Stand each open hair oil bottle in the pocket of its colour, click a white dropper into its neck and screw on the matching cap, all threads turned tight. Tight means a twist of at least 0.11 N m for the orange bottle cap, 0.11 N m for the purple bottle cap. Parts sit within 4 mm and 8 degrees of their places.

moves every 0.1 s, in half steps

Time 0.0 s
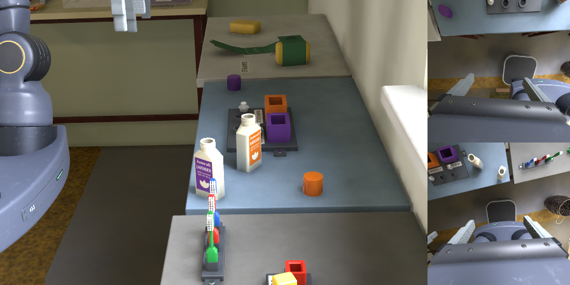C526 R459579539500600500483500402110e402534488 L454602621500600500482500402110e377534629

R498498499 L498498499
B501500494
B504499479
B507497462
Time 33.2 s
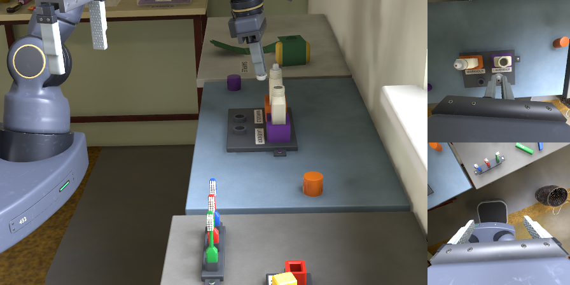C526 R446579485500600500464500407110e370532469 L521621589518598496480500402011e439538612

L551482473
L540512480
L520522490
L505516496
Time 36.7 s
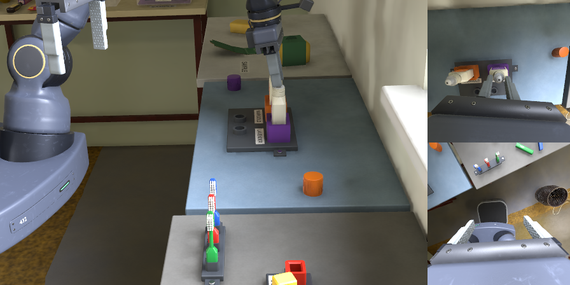C526 R446579485500600500464500407110e370532469 L529626586518598497482500402027e448542609

L502448477501476504500
L505456451502462506527
L511490428500454506500
L514526411500450506500
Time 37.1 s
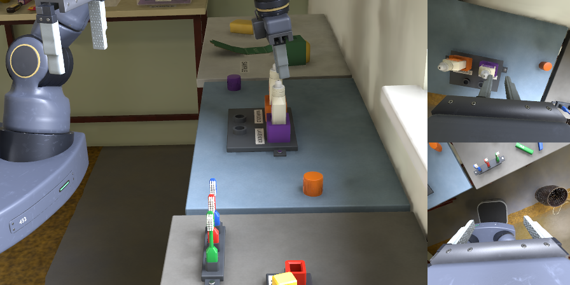C526 R446579485500600500464500407110e370532469 L531621574513599502511500401027e450543602

L515548406498452509500e555536439
L514550409498452507500e553542437
L514548411497452505500
L513546407497452505500
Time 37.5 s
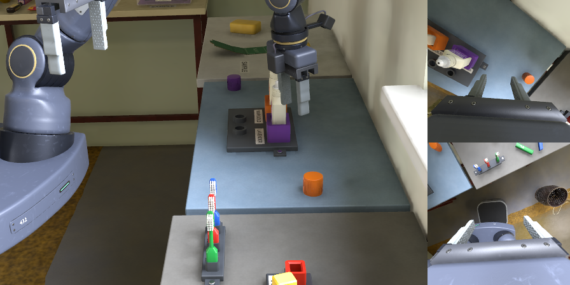C526 R446579485500600500464500407110e370532469 L534632553507600504546500411054e462551587

L513548407495452505500
L515550406495452505500
L514548411495452504500
L512546418495456504500
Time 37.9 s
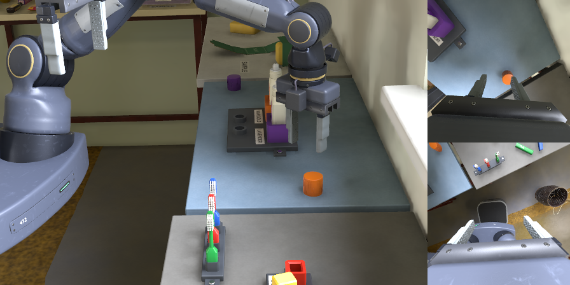C526 R446579485500600500464500407110e370532469 L538643533501600503574501433054e470564571

L508540442494466502500
L505534465496476501500
L503516487
hold
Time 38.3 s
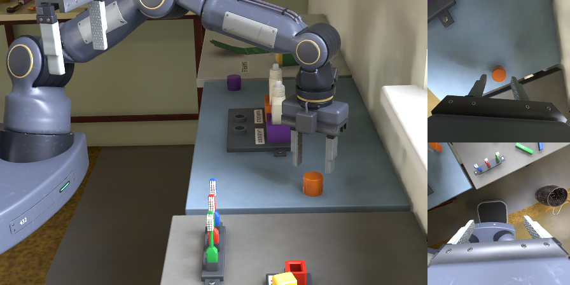C526 R446579485500600500464500407110e370532469 L539648526500600501583500445054e473572564

L498498501
hold
L498502501
L499518502
L499536502500498500500
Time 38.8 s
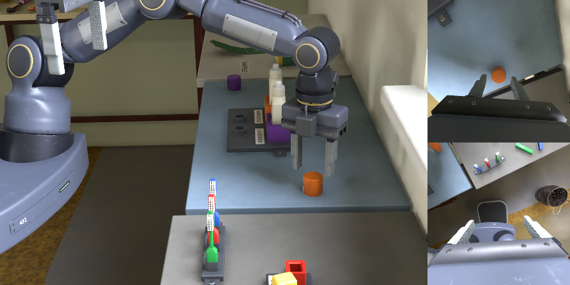C526 R446579485500600500464500407110e370532469 L539651526500600501583500445054e473573564

L498540501
L498532501
L498516501
hold
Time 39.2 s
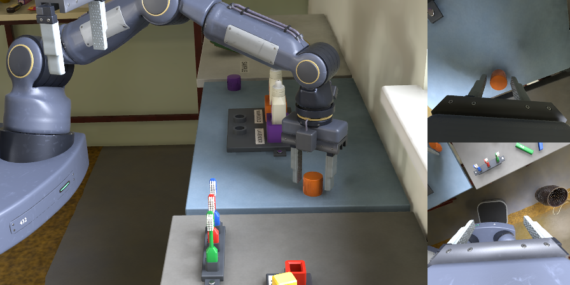C526 R446579485500600500464500407110e370532469 L539657526500600501584500445054e474575564

hold
L498498501500500500478
hold
hold
hold
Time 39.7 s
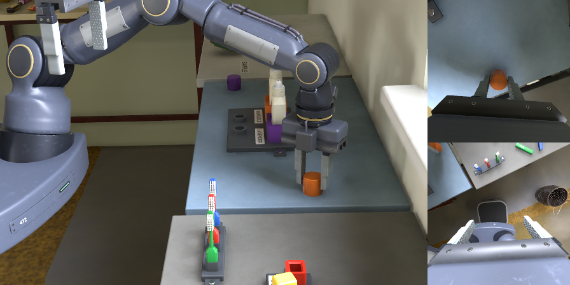C526 R446579485500600500464500407110e370532469 L539657526500600501584500445036e474575564

hold
hold
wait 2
L499480502498494501500
L498458507498484501500
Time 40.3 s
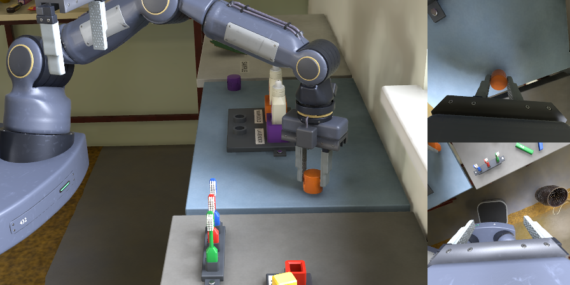C526 R446579485500600500464500407110e370532469 L539656526500600500585500447035e474575564

L496434524499472498500
L493420541500460500500
L491420563500454500500
L491430579500452500500
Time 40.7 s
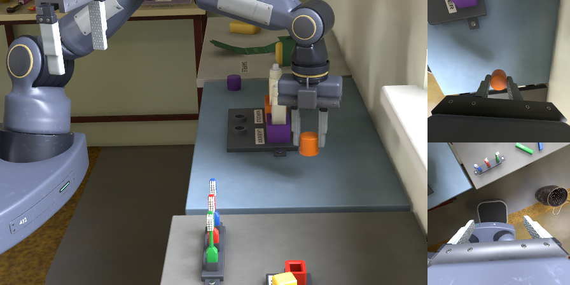C526 R446579485500600500464500407110e370532469 L538638537501600500597499477035e469564570

L488444589500452500500
L487454593501454502500
L489458594501454502500
L488458597500452500500
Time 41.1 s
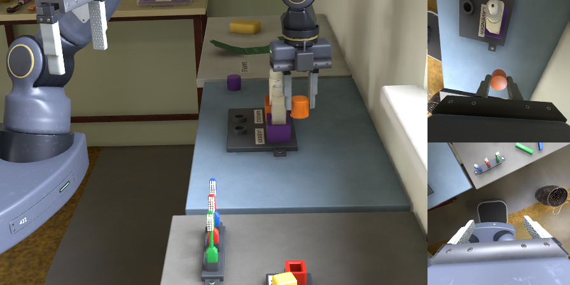C526 R446579485500600500464500407110e370532469 L536629557500600500599500512035e464554580

L488458599502452499500
L488458599502454499500
L487460595500454500500
L487460595500452500500e481482543
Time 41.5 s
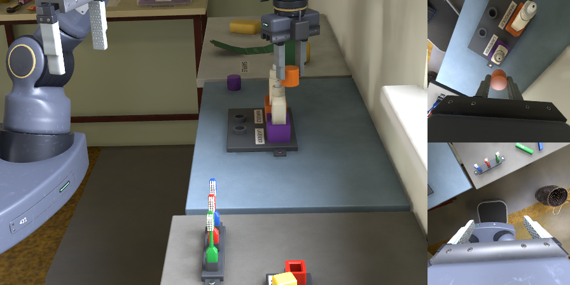C526 R446579485500600500464500407110e370532469 L534620579500600500588500547035e458548589

L488458599500452500500
L489460594500454500500
L488464597501454502500
L488476597501456502500
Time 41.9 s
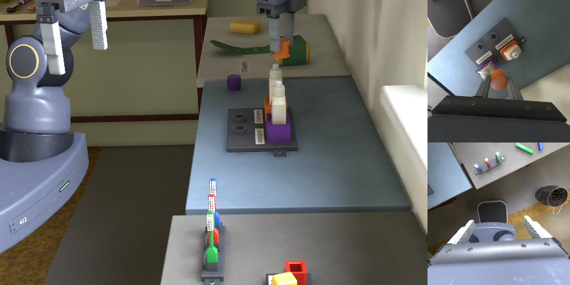C526 R446579485500600500464500407110e370532469 L532612600500600500566501575035e454545598

L488504589502468499500
L490530574502482499500
L494540545500492500500
L497538518
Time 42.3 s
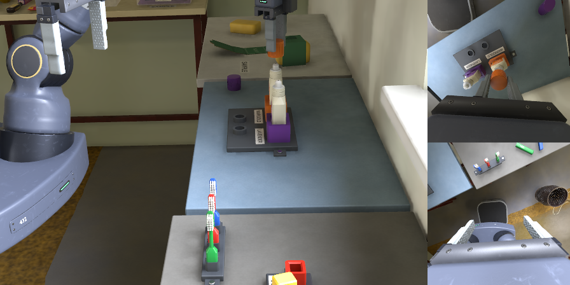C526 R446579485500600500464500407110e370532469 L530617613499600500556501583035e454545602

L497524503
hold
hold
hold
L499512498
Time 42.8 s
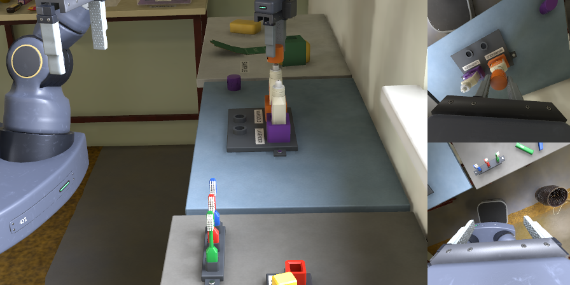C526 R446579485500600500464500407110e370532469 L530620614500600500556500583035e454546602

L499526498
L498530501
L498524501
L498518499
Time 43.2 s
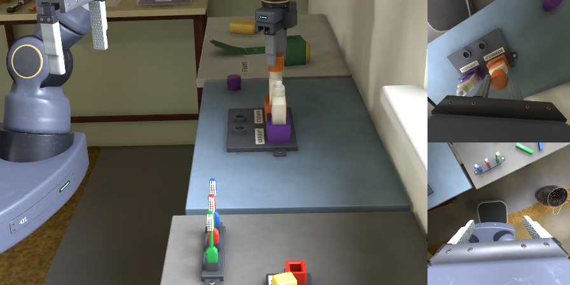C526 R446579485500600500464500407110e370532469 L530626614499600500556500583035e456547602

L498514499
L498506501501498498500
hold
hold
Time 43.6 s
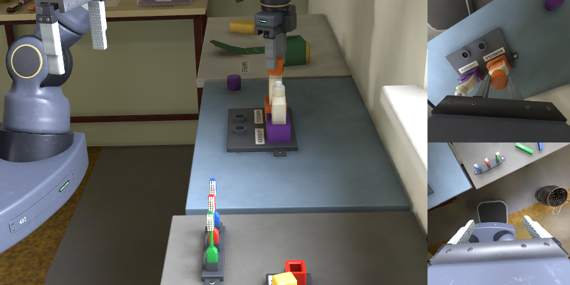C526 R446579485500600500464500407110e370532469 L530628614500600500555500583035e456547602

L498506501500500500500
L498506501500506500500
L498506501500528500500
L498506501500552500500
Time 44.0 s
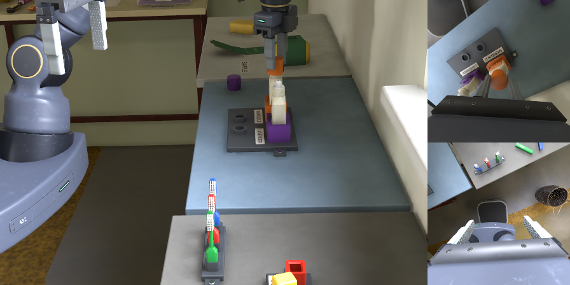C526 R446579485500600500464500407110e370532469 L530628614500600500562500578035e456547603

L498506501500580500500
L498506501499598498500
L498506501499604498500
L498506501500604500500
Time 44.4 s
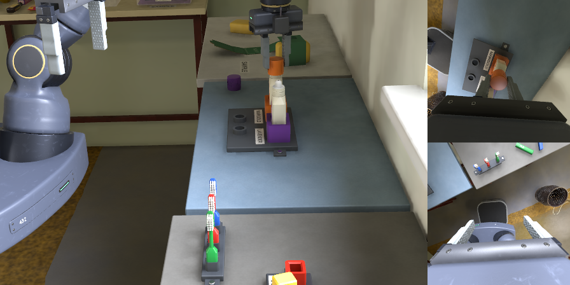C526 R446579485500600500464500407110e370532469 L530628614500600500599500512035e455547606

L498506501500608500500
L498506501500606500500
L498506501500608500500
L498506501500608500500
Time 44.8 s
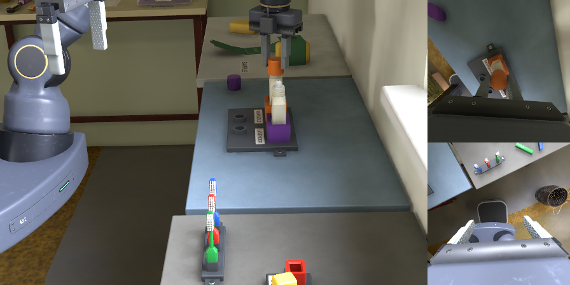C526 R446579485500600500464500407110e370532469 L530628614500600501578500437035e455548610

L500506500500606500500
L500506500500606500500
L500506500500606500500
L498506501500608500500
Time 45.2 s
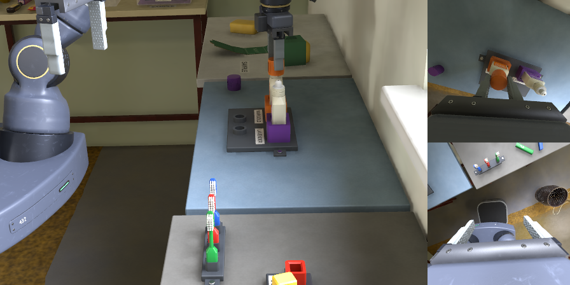C526 R446579485500600500464500407110e370532469 L530628614500600500509500400035e455549613

L498506501500606500500
L498506499500608500500e500510523
L499506498500608500500
L498506501500608500500
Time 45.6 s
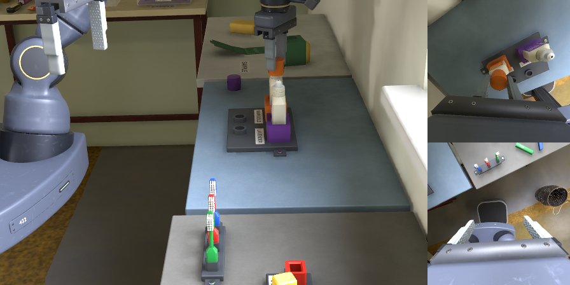C526 R446579485500600500464500407110e370532469 L530628614500600500435500424035e454550617

L498506501500606500500
L498506501500606500500
L498506499500606500500
L498506499500606500500
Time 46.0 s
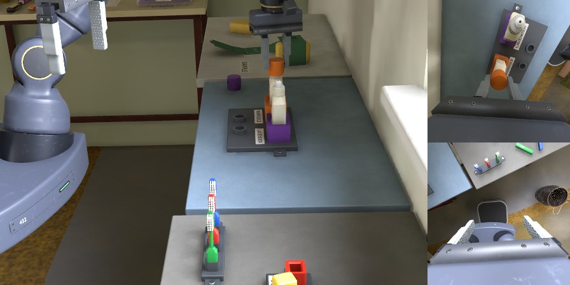C526 R446579485500600500464500407110e370532469 L530628614500600500400500494035e454552621

L498506499502608499500
L498506501502606499500
L498506501500608500500
L498506501500606500500
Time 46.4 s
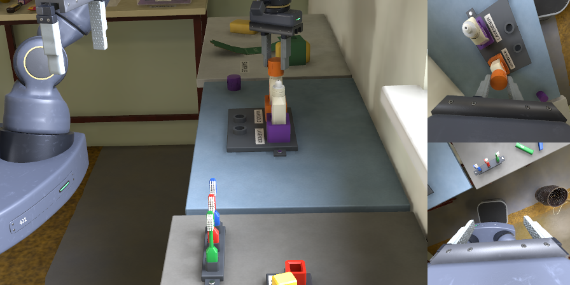C526 R446579485500600500464500407110e370532469 L530628614500600500426500567035e454553624

L498506501502606499500
L498506501502606499500
L498506501500590500500
L498506501500570500510
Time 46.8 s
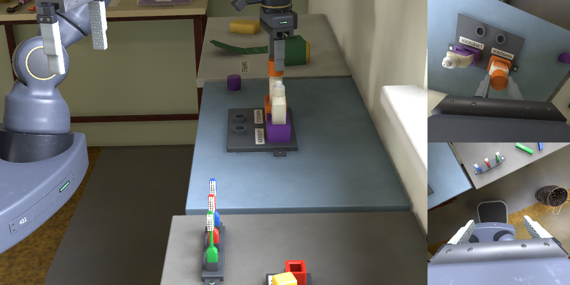C526 R446579485500600500464500407110e370532469 L530628614500600500482500598035e454555626

L496506501502538499500
hold
L498506501500502500500
L498498501
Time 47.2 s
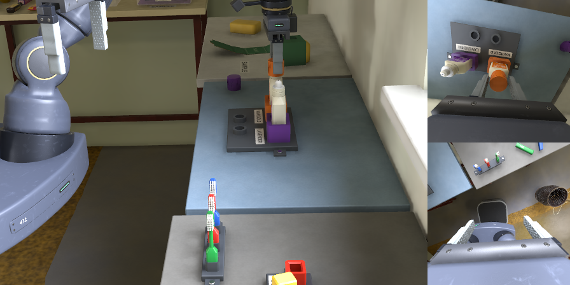C526 R446579485500600500464500407110e370532469 L530630614500600500498500600045e454556627

hold
hold
hold
L498498499500474500500e501502502
L498498499500444500500
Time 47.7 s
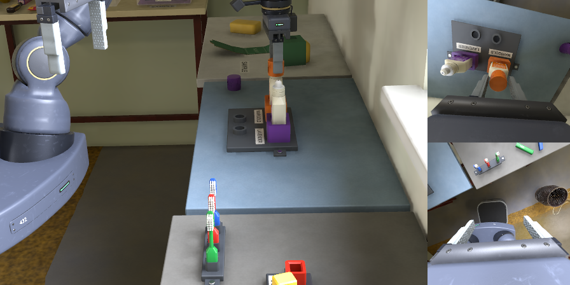C526 R446579485500600500464500407110e370532469 L530629614500600500491500600045e454556627

L498498499500418500500
L498496499500400500500
L498498499500396500500
L498498501502392499500
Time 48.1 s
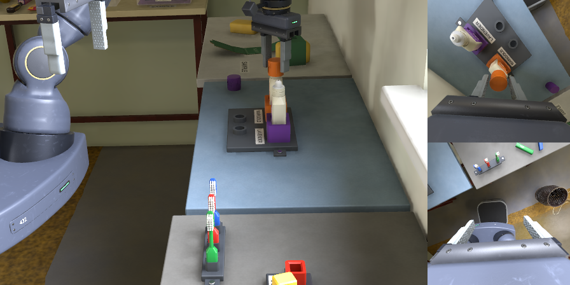C526 R446579485500600500464500407110e370532469 L530629614500600500428500570045e454554625

L498498499502392499500
L498498499500394500500
L498498501500394500500
L498498499499394498500
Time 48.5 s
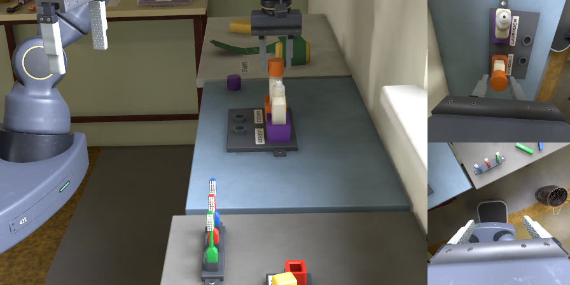C526 R446579485500600500464500407110e370532469 L530629614500600500400500497045e454552621

L498498499499390498500
L498498501500394500500
L498498501500392500500
L498498499500394500500
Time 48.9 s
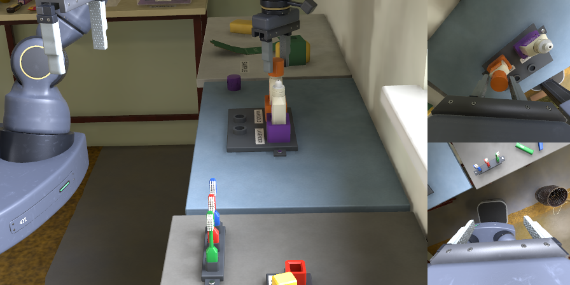C526 R446579485500600500464500407110e370532469 L530629614500600500435500424045e454550617

L498498499500394500500e502498491
L498498499500392500500
L498498501500392500500
L498498499500392500500
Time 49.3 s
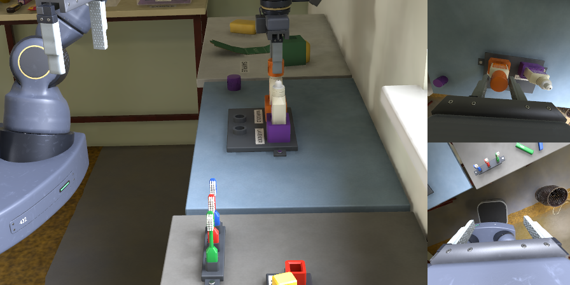C526 R446579485500600500464500407110e370532469 L530629614500600500510500401045e455549614

L498498499500392500500
L498498501500394500500
L498498501499392498500
L498498499499392498500
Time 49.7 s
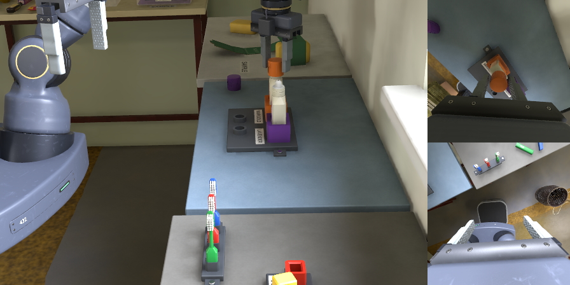C526 R446579485500600500464500407110e370532469 L530629614500600500579500439045e455548610

L496498499500392500500
L498498499500394500500
L498498501500394500500
L498498501500394500500
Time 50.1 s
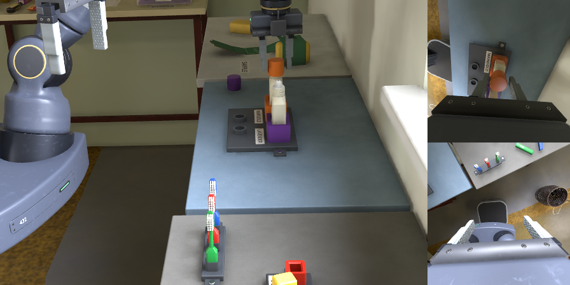C526 R446579485500600500464500407110e370532469 L530629614500600500599500516045e455548606

L498498499500392500500
L498498499500392500500
L498498501500392500500
L498498501500394500500
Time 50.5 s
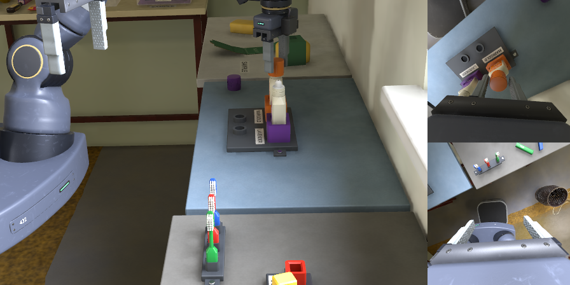C526 R446579485500600500464500407110e370532469 L530629614500600500557500582045e456547602

L498498499500408500500e503498487
L498498499502432499500
L498498501502462499500
hold
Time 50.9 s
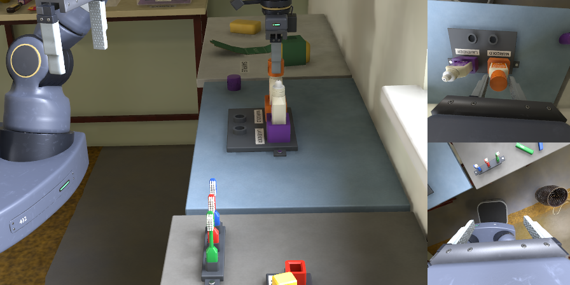C526 R446579485500600500464500407110e370532469 L530629614500600500508500600045e457547599

hold
L498498499499500498487
hold
hold
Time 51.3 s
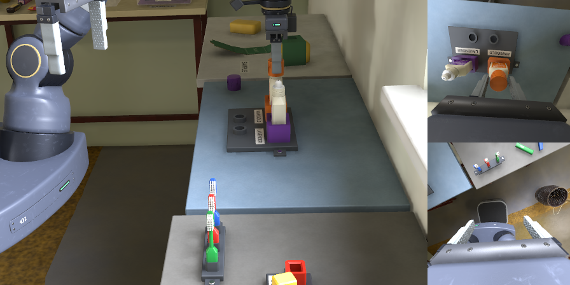C526 R446579485500600500464500407110e370532469 L530629614501600500507500600045e456547599

hold
hold
hold
hold
hold
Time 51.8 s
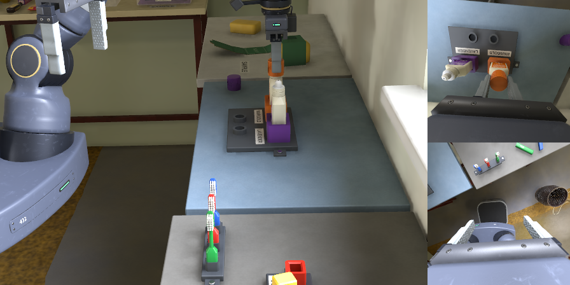C526 R446579485500600500464500407110e370532469 L530629614501600500507500600035e456547599

L496498501500528500500
L496498501500558500500
L498500501500582500500
L498500501501598502500
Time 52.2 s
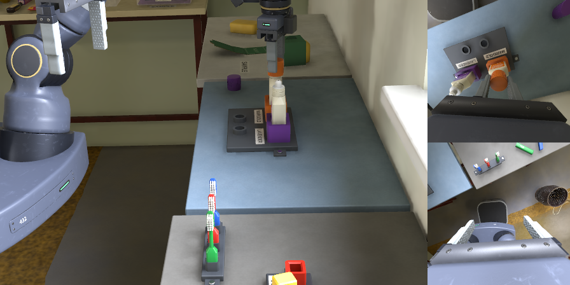C526 R446579485500600500464500407110e370532469 L530629614500600500552500585035e456547601

L498500501500606500500
L498500501500606500500
L498500501500608500500
L498500501500608500500
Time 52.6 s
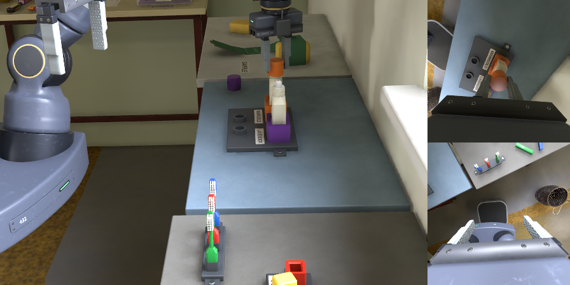C526 R446579485500600500464500407110e370532469 L530629614500600500595500531035e456547606

L498500501502608499500
L498500501502608499500
L498500501500606500500
L498500501500608500500
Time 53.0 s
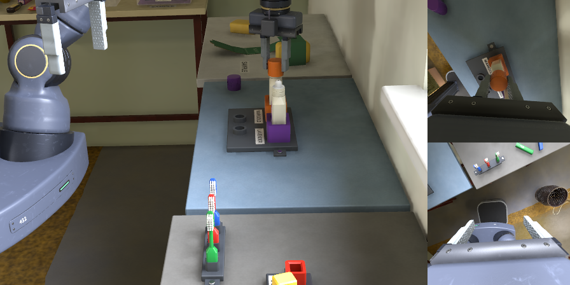C526 R446579485500600500464500407110e370532469 L530629614500600500583500443035e455548610

L500500500502608499500
L500500500500610500500
L498500501499608498500
L498500501499606498500
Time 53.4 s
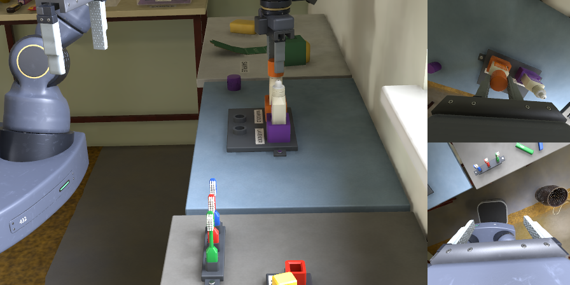C526 R446579485500600500464500407110e370532469 L530630614500600500514500401035e455549613

L500500500502606499500e500510521
L500500500502606499500
L498500501499606498500
L498500501499608498500
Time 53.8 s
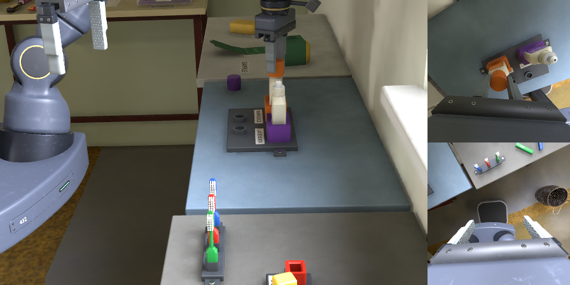C526 R446579485500600500464500407110e370532469 L530630614500600500447500415035e455551618

L499500498500608500500
L499500498500606500500
L498500501499608498500
L498500501499608498500
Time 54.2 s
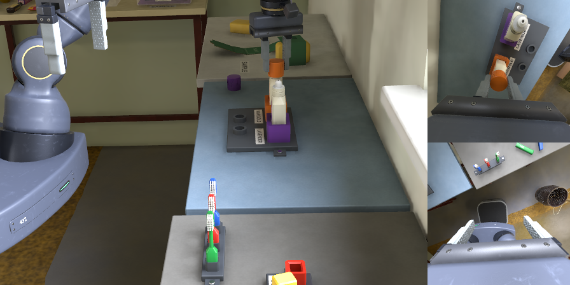C526 R446579485500600500464500407110e370532469 L530630614500600500400500492035e454552621

L498500499501608498500
L499500498500606500500
L499500498500608500500
L500500500499608498500
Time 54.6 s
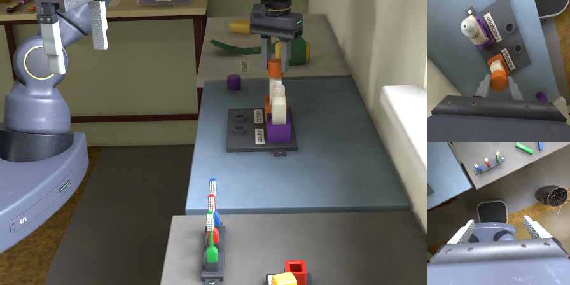C526 R446579485500600500464500407110e370532469 L530630614499600500425499566035e455554624

L498500501499608498500
L498500501499606498500
L498498499500590500500
L498498499500570500510
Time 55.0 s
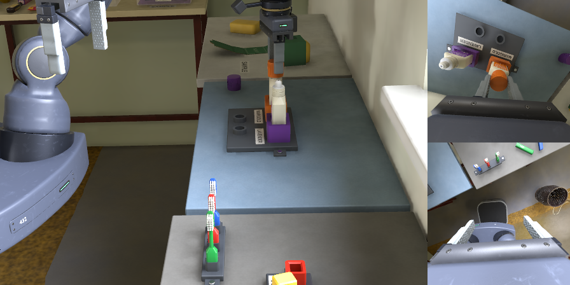C526 R446579485500600500464500407110e370532469 L530630614500600500482500598035e455555627

L498498499499538498500
L498498501
L500498500500502500500
hold
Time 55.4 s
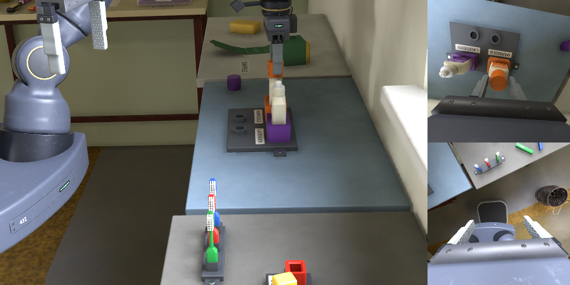C526 R446579485500600500464500407110e370532469 L530630614500600500499500600045e455556627

hold
L496498499
hold
hold
hold
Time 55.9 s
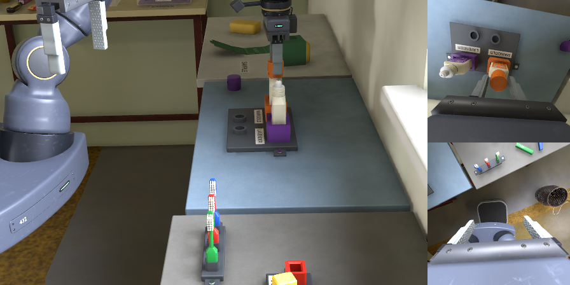C526 R446579485500600500464500407110e370532469 L530630614500600500499500600045e455556627

L498498499500472500500e501502502
L498498499500442500500
L498498499500420500500
L498498499499402498500
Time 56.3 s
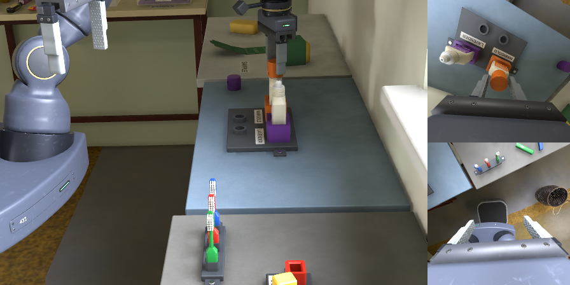C526 R446579485500600500464500407110e370532469 L530630614500600500462500593045e455555627

L498498501499392498500
L498498501500390500500
L498498499500392500500
L498498499500394500500
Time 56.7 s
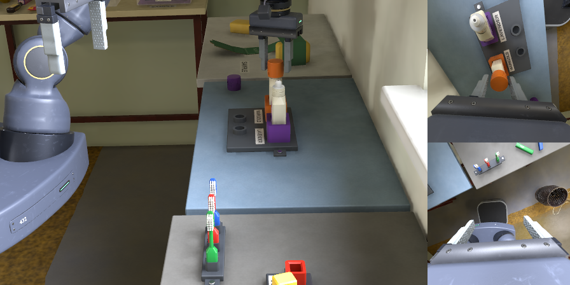C526 R446579485500600500464500407110e370532469 L530630614500600500406500535045e454553623

L498496499500394500500
L498496501500392500500
L498498501500390500500
L498498499500392500500
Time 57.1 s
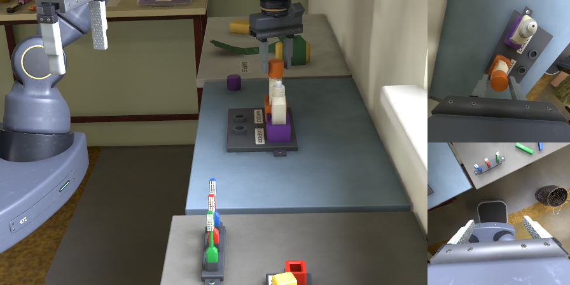C526 R446579485500600500464500407110e370532469 L530630614500600500410500457045e454551619

L498498499500392500500
L498498499500392500500
L498498501500392500500e503498489
L498498501500392500500
